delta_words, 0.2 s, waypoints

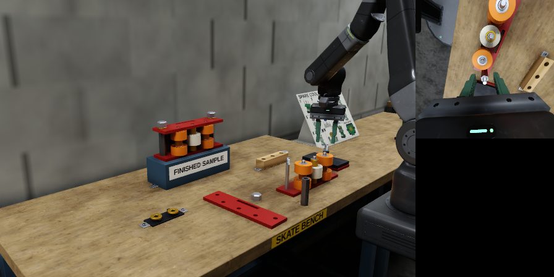R 408 361 1299, 0 100 0, -92 0 39, 40. Base. Camera 504, 0 26 96, 100 1 0

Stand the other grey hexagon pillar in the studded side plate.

R left 23 up 3 near 42 cw 8 B500500500
